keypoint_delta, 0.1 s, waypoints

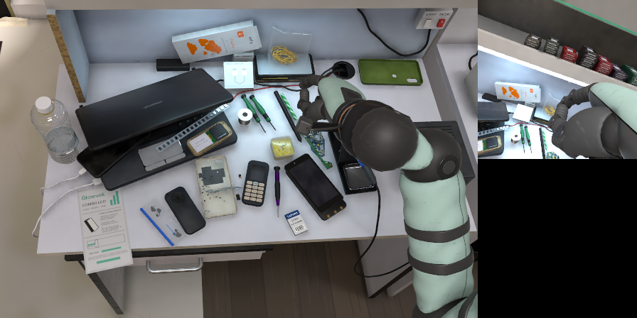R 159 677 447, -25 96 15, 14 -12 98, 0, tips 33 78 95, 26 110 121, 5 41 64, -11 37 59, -27 36 54. Base. Camera 1024, 6 88 48, 100 -7 0

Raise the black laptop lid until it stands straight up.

R505533503491497495484496495t500500500i500500500m500500500r500500500l500500500
